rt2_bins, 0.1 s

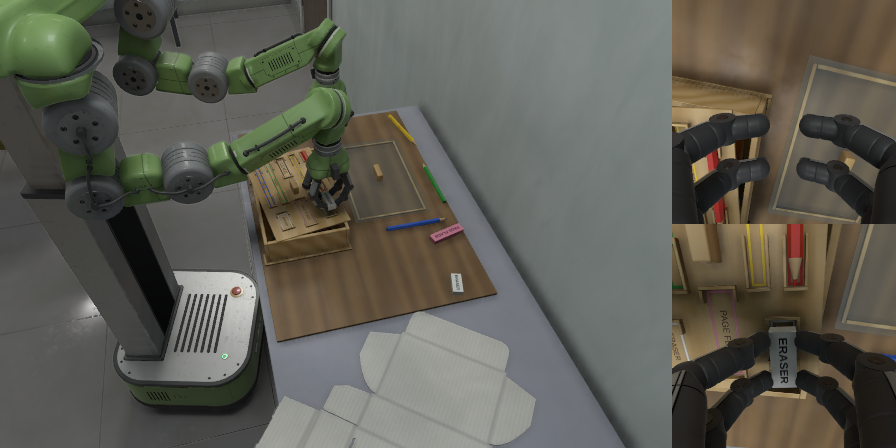R 489 -54 123, 0 0 -100, 92 40 0, 17, tips 18 -17 146, 18 16 146, -18 16 146, -18 -16 146. L 480 199 135, 0 0 -100, 91 42 0, 20, tips 19 18 131, 18 -18 131, -18 -18 130, -18 18 131. Base. Camera 527 -892 964, -2 67 -74, 100 2 0

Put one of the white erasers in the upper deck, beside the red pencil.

0 127 128 125 127 128 128 252 128 128 128 128 128 128 128 128 128 128 128 128 128 128 128 128 128 128 216 128 128 128 128 128 128 128 128 128 128 128 128 128 128 128
